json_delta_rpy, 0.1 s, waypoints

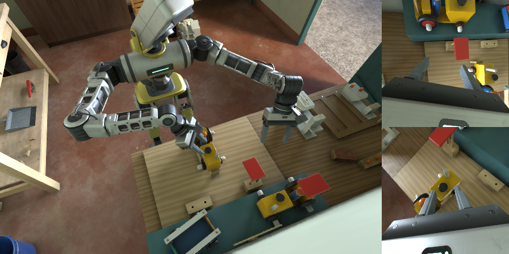R 466 52 196, 31 47 -83, 82 -57 -2, 43. L 557 304 235, 39 -22 -89, -31 -95 10, 75. Base. Camera 809 -86 918, -52 15 -84, 34 94 -5

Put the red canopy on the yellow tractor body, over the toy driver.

{"right": {"position": {"x": -0.1, "y": -21.3, "z": 17.5}, "rotation": {"roll": 3.1, "pitch": -0.8, "yaw": 2.2}, "grip": 0.57}, "left": {"position": {"x": 13.6, "y": -30.9, "z": -7.1}, "rotation": {"roll": 1.9, "pitch": 4.2, "yaw": 4.2}}}
